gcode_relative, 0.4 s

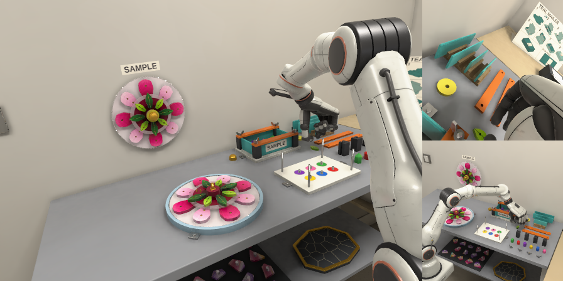R 653 -369 39, -4 -1 -100, 13 -99 0, 8, tips 25 45 155, 25 88 157, 9 62 105, -14 57 94, -30 56 84. Base. Camera -64 338 426, 88 -34 -34, -39 -91 -11

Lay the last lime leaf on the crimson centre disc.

G91 G1 X1.7 Y0.3 Z-14.9 A0.5 B-2.3 C-5.3 S8.3
